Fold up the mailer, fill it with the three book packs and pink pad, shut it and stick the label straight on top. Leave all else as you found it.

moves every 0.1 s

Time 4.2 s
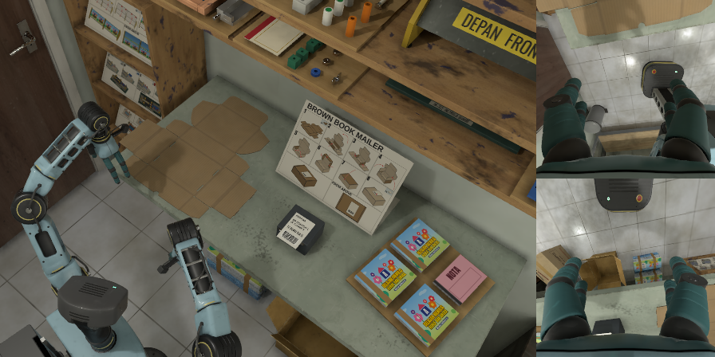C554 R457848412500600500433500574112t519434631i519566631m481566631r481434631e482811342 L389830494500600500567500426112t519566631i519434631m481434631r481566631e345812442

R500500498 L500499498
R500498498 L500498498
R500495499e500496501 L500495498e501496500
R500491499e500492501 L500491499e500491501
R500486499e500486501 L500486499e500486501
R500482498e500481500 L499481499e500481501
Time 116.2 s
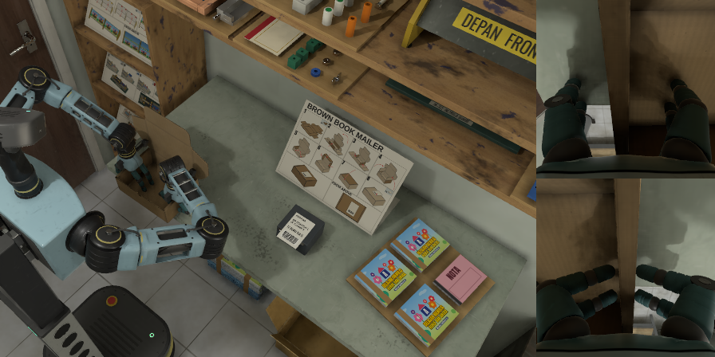C554 R439880487500600501581501441021t519481609i519519609m481518609r481481609e472812419 L395881519501600499580498440112t518567630i519434631m481434631r481567631e330789537

Li500501500
Lr500501500
Lt500498502
Lm500501500
hold
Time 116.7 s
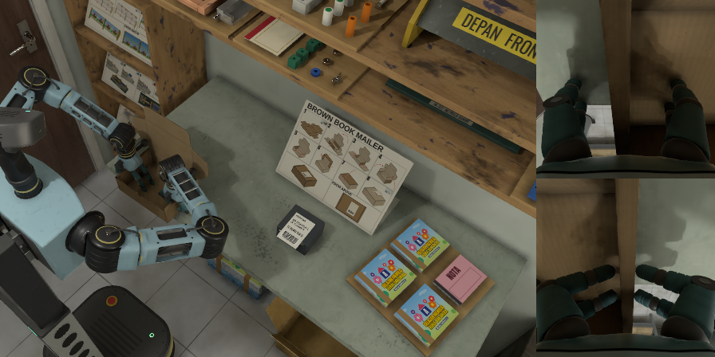C554 R439879487500600500581500441021t519481609i519519609m481518609r481481609e472812420 L395881519501600499580498440112t519567631i519434631m481434631r481567631e330789537

Lt500497501
R501501499
Lr500500499
Lt500497501r500500499
R500500499
Lr500500501
Lt500497501r500500501
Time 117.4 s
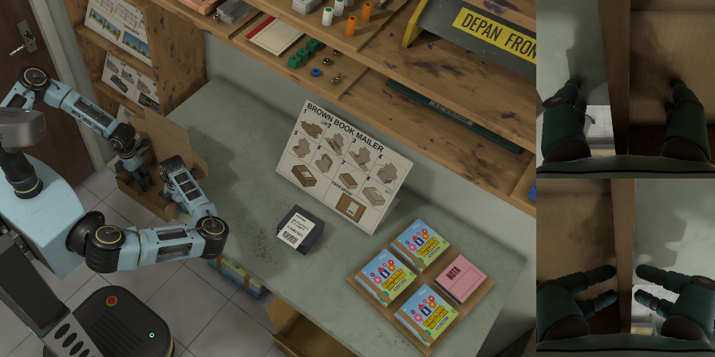C554 R439879487500600500581500441021t519481609i519519609m481518609r481481609e472812419 L395881519502600499580498440112t519566631i519434631m481434631r481566631e330789537

Rt500503500i500497500m500497500r500503500
Rt500505500i500495500m500495500r500505500 L499500499t500496500i500501501
Rm500495500r500505500 L499495499m500502501
Rt500505500i500495500m500495500r500505500 L500491499
Rt500505500i500495500m500495500r500505500 L500486499501499501500t500499501m500501500
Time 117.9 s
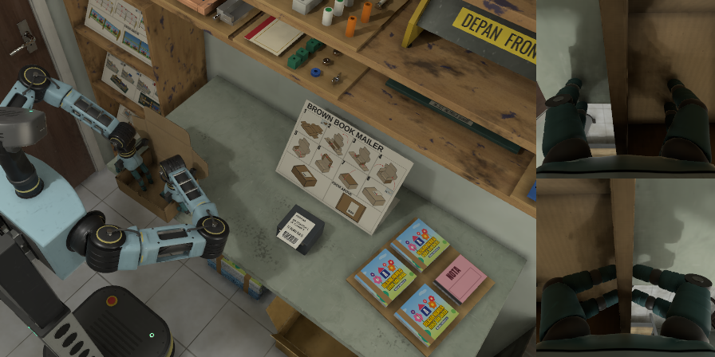C554 R439879487500600500581500441010t519487609i519513609m481513609r481487609e473812419 L395880519501600499580499440112t519563631i519435632m481435632r481566631e330788537

Rt500505500i500495500m500495500r500505500 L500484498t500502500i500499500m500499500
Rt500499500i500498500m500501500r500501500 L499483498t500503500
Rt500503497i500495496m500494496r500505496 L500477499500499500500
R499500500t500508493i500488490m500487490r500512490 L500470499
Rt500512490i500483484m500482484r500517484 L500463499e495481499
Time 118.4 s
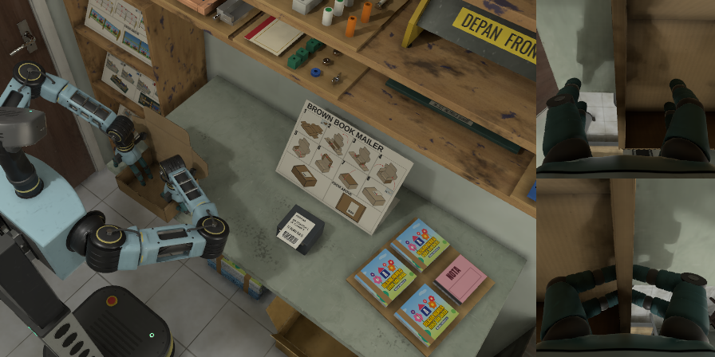C554 R439879487500600500581500441004t519490608i519510608m481510608r481490608e473812419 L395870519501600500581499441112t519566631i519433632m481434631r481566631e328784537

Ri500484486m500484485 L498461500
R503499504t500510492i500485487m500485486r500516486 L490466512
R508498510m500485487 L478475527
R512498516 L469483539
R513498519 L464487545
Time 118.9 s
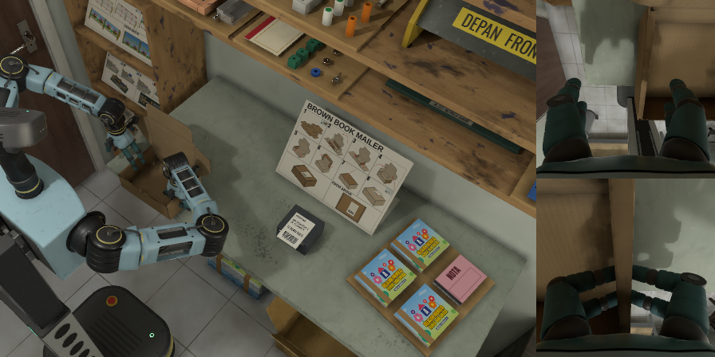C554 R442879491500600500581500441003t519490607i519509607m481509608r481490608e472811421 L389858527501600500581499441112t519566631i519433632m481434631r481566631e318779537

R514498520 L463488547
R514498519 L464488546
R511498513 L473491534e474498496
R506498507 L484494519
hold
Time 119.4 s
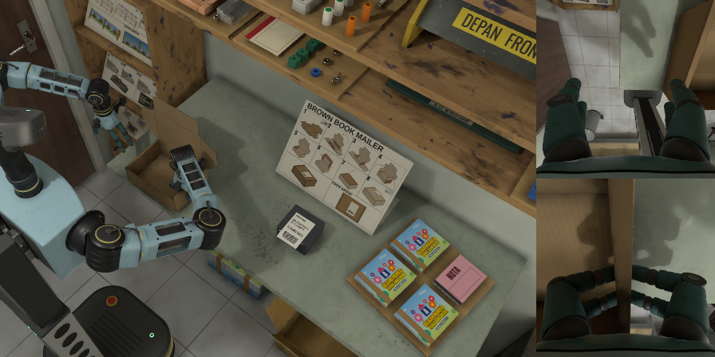C554 R446879497500600499581500441003t519490607i519509607m481509608r481490608e470811425 L377855542501600499581499441112t519566631i519433632m481434631r481566631e303778536

hold
hold
hold
B500499501
B500494504
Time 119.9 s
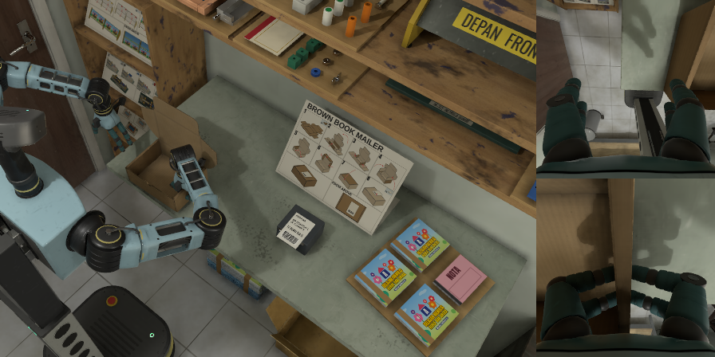C554 R446878498500600500581500442003t519490607i519509607m481509608r481490608e470811426 L377855542501600500581499441112t519566631i519433632m481434631r481566631e303778536

B500487508
B500479514
B500472519
B500465523
B500458527
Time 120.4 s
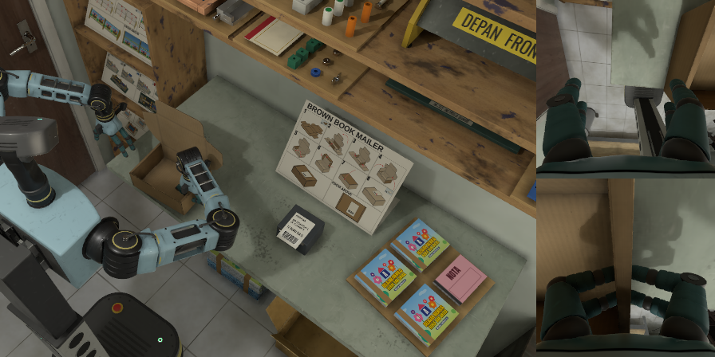C554 R452878495500600500585500447003t519490607i519509607m481509608r481490608e480811425 L380855535501600500585499447112t519566631i519433632m481434631r481566631e307778525

B500452532
B501447536
B501442539
B501438541
B501435543
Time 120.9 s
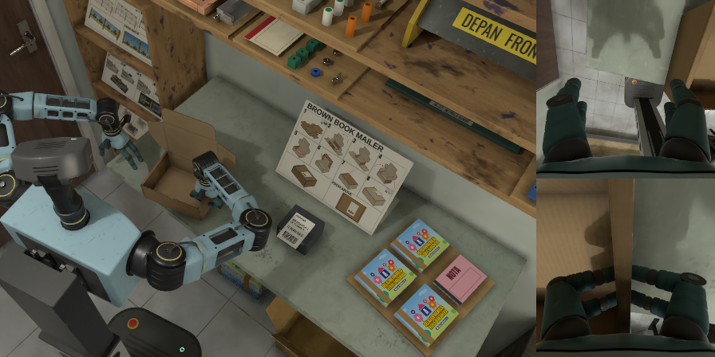C554 R466878490500600500592500460003t519490607i519509607m481509608r481490608e503811425 L389855519501600500592499460112t519566631i519433632m481434631r481566631e317778500

B501433545
B501432546
B502431546
L500500499 B502431546
B502432545
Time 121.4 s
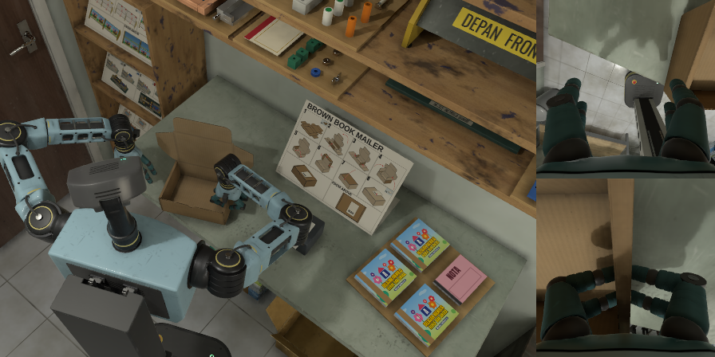C554 R484878488500600500597500477003t519490607i519509607m481509608r481490608e530811430 L402855503501600500597499477112t519566631i519433632m481434631r481566631e335778471

B501434544
B501437542
B501441540
B501445537
B501450533
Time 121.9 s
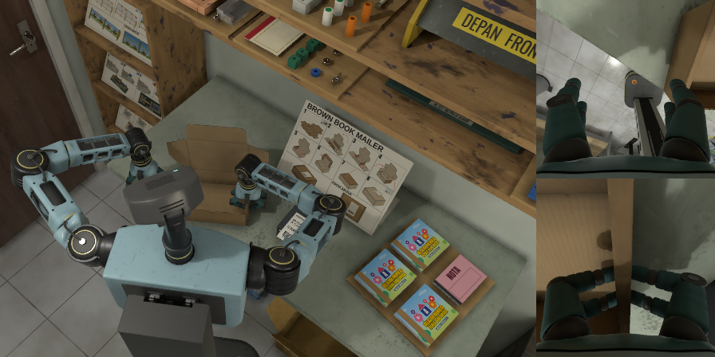C554 R499879488500600500600500492003t519490607i519509607m481509608r481490608e555811439 L416855491501600500600499492112t519566631i519433632m481434631r481566631e355778449

B500456529
B500463525
B500469521
B500476516
Rt500509494r500516486 B500484511
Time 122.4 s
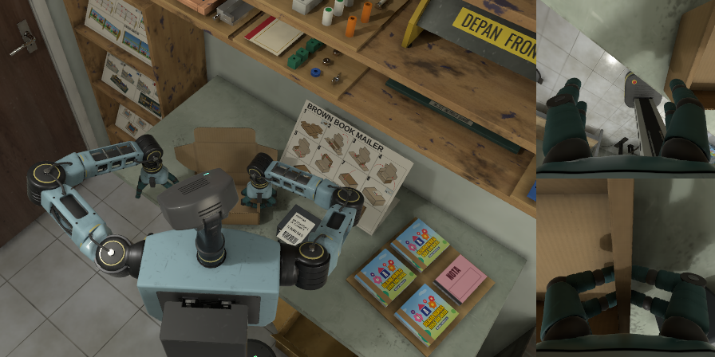C554 R507879490500600500600500500003t519490607i519509607m481509608r481490608e568811446 L425855485500600500600500500112t519566631i519433632m481434631r481566631e368778437

B500492506
hold
hold
hold
hold
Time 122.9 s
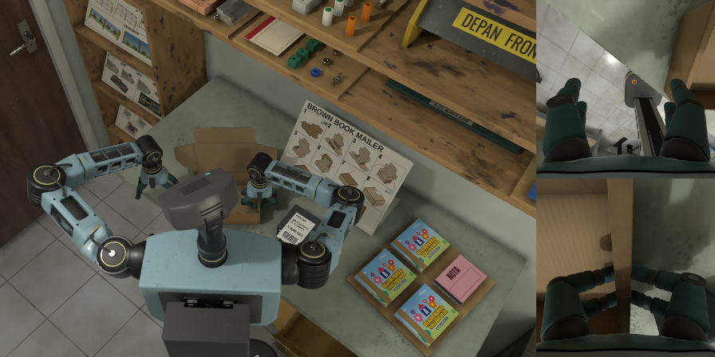C554 R507878490500600500600500501003t519490607i519509607m481509608r481490608e569811446 L424855485501600500600499501112t519566631i519433632m481434631r481566631e369778436

hold
R501501499t500507495i500489491m500488491r500513490
R501503499t500503498i500496497m500496497r500505497
Rt500499500i500501500m500501500r500499500
R500498499t500497500i500503500m500503500r500497500
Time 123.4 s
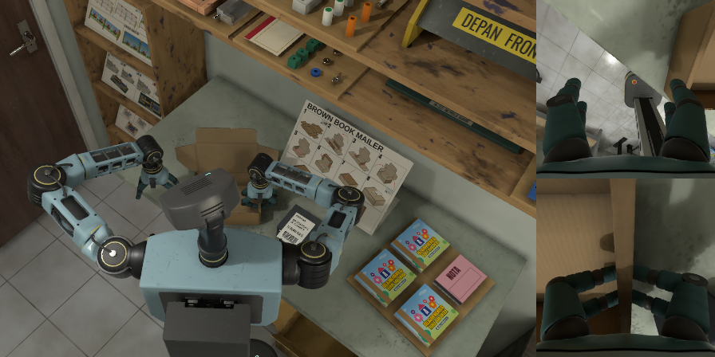C554 R507879490500600500600500501006t519489608i519511608m481511608r481489608e569811446 L425855485501600500600499501112t519566631i519433632m481434631r481566631e369778436

R500480499t500495500i500504500m500504500r500495500
R500459499t500487500i500513500m500513500r500487500
R501445499t500489501r500487500
R501442498i500508501r500492501
R500457498
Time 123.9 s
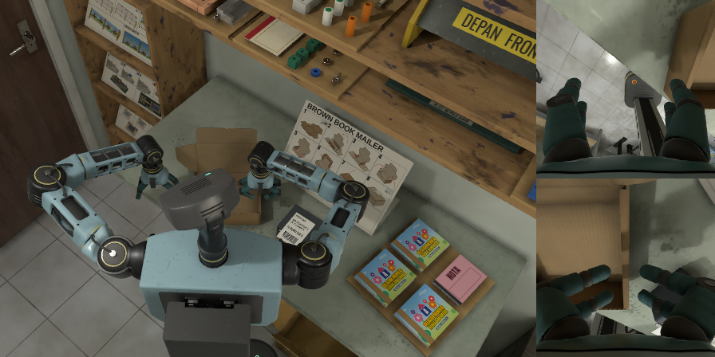C554 R507862490500600501600500501031t519476609i519523609m481524608r481476609e571805447 L425855485501600500600499501112t519566631i519433632m481434631r481566631e369778436

R500476499m500501500
Rm500500501
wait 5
R501499498
hold
hold
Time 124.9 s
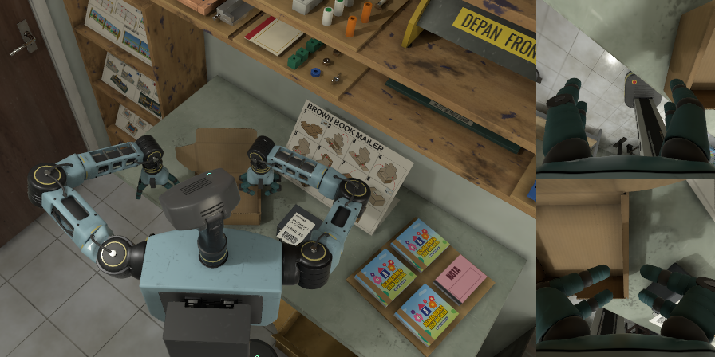C554 R507858490500600500600500501032t519476609i519524609m481524609r481476609e571803448 L425855485501600500600499501112t519566631i519433632m481434631r481566631e369778436

hold
Rt500500501i500501501
Rt500491508i500509508m500509508r500491508
Rt500472516i500533516m500532516r500468516
Rt500453512i500556509m500556509r500444509
Rt500444496i500558496m500558496r500442496
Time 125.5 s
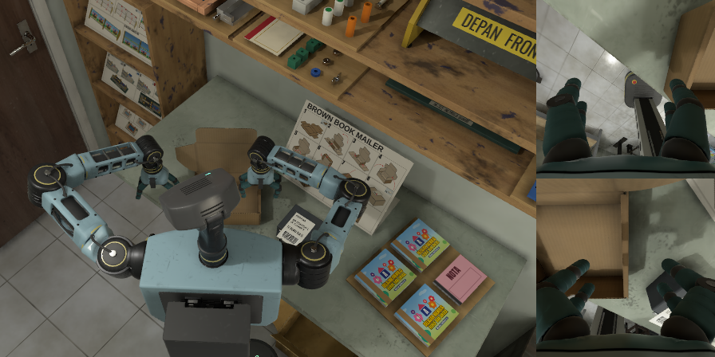C554 R507858490500600500600500501110t519437625i519563625m481564625r481436625e571803448 L425855485501600500600499501112t519566631i519433632m481434631r481566631e369778436

Ri500539491m500539491r500461491
Ri500520490m500520490r500480490
Rt500490493i500510493m500509494r500492494
hold
hold
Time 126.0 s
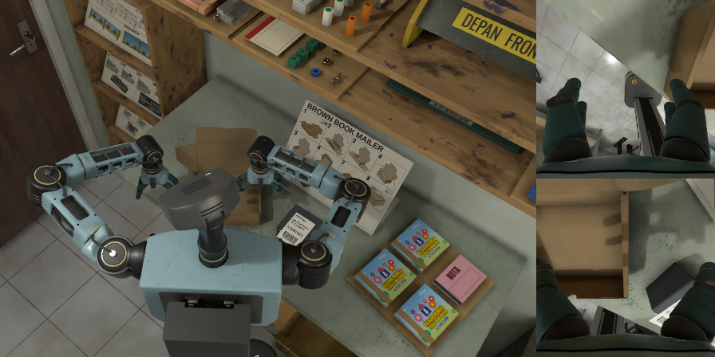C554 R507858490500600500600500501112t519407614i519594613m481594613r481406613e571803448 L425855485501600500600499501112t519566631i519433632m481434631r481566631e369778436

R521494487500505500500t500506504i500495504m500495504r500505504
R543489475500510500500t500506504r500505504
R558488461500517500500t500506504
R563491452500522500500t500503502i500496503
R564495447499525500500i500496502m500498501r500502501
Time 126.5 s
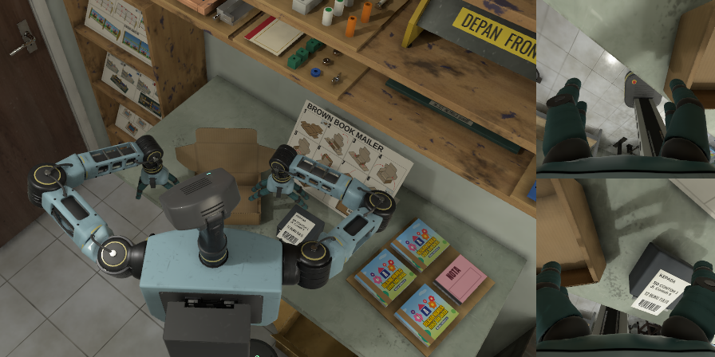C554 R526855478499600501598501481112t519414619i519588618m481589618r481411617e587801436 L425855485501600500600499501112t519566631i519433632m481434631r481566631e369778436

R564497446499526500500i500496502m500497501r500503501
R566498450499524500500m500497501r500503501
R569499455499521499500t500502501i500499501m500500499r500501500
R572499458498519499500t500506503i500493504m500494504r500506504
R574500459498519499500t500500499i500499500m500499501r500501501
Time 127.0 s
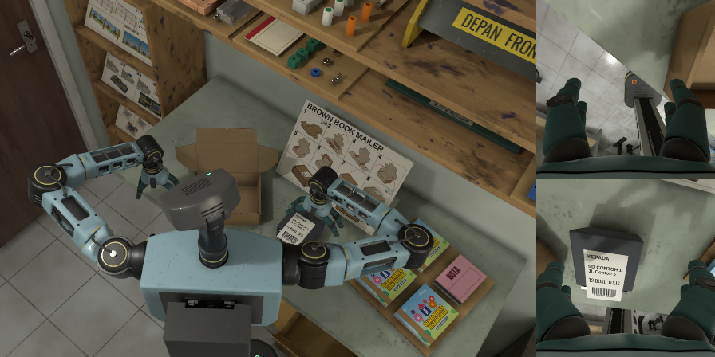C554 R554855459499600501587501451112t519418621i519582621m481584620r481416620e605794406 L425855485501600500600499501112t519566631i519433632m481434631r481566631e369778436

R574499460499519500500t500498499i500501499
R574499460499518499500m500502499r500499499
R572499458501516498500t500498499m500501499r500499499e491474426
R569500455503514496500
R565501450505511494500
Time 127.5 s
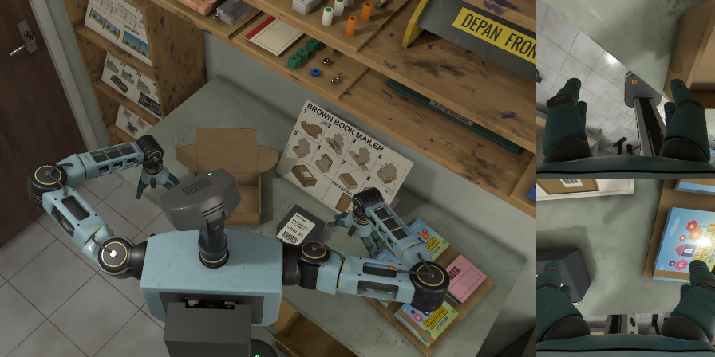C554 R585855443501600503574501432112t519415620i519584620m481585620r481415619e605782373 L425855485501600500600499501112t519566631i519433632m481434631r481566631e369778436

R562501445507509492500
R560501443508507490500e460477433
R555500445508506490500e458482442
R539500460506504492500
R521500477
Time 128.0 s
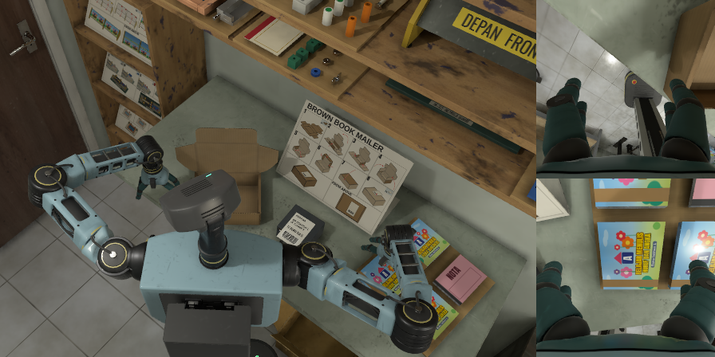C554 R607855423513598513567501426112t519415620i519585620m481585619r481415619e591773347 L425855485501600500600499501112t519566631i519433632m481434631r481566631e370778436

hold
hold
hold
R499499499
hold
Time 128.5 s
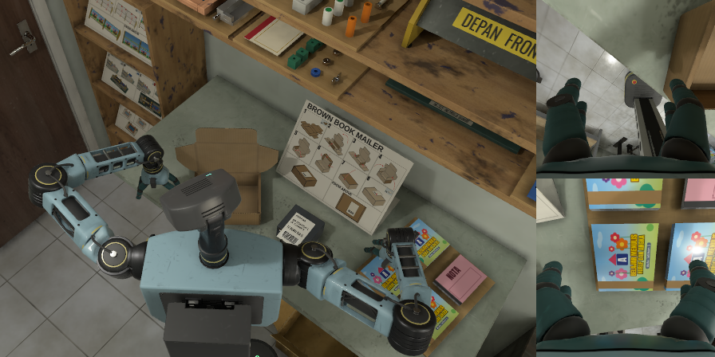C554 R608855422514598513567500426112t519415620i519585620m481585619r481415619e589773345 L425855485501600500600499501112t519566631i519433632m481434631r481566631e370778436

hold
R498499499
hold
hold
hold
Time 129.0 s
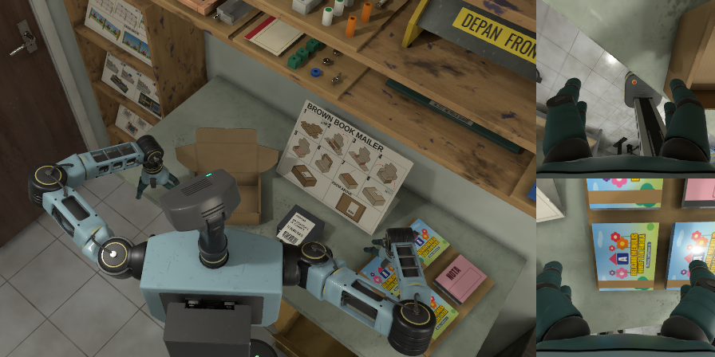C554 R608855422514598513567500426112t519415620i519585620m481585619r481415619e589772345 L425855485501600500600499501112t519566631i519433632m481434631r481566631e370778436

R496515499495500506500 L498500499
R492531499490500511500 L497500499
R491542499489500513500 L498500499
R493543499491500510500e523513529
R496540499495500506500e517513522
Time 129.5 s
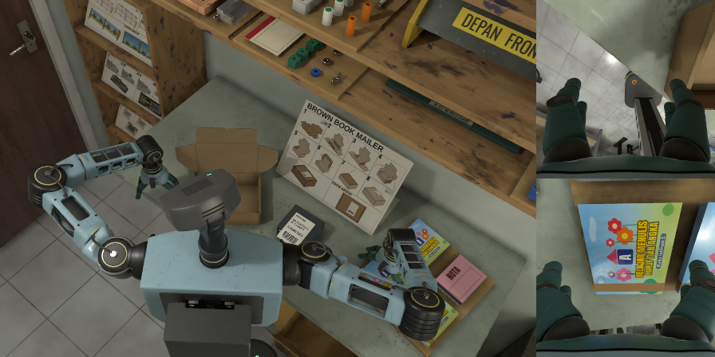C554 R605869422501600501567500426112t519415620i519585620m481585619r481415619e596775354 L425855485500600500600500501112t519566631i519433632m481434631r481566631e369778436

R497535498
R498524498
hold
R499504499
hold
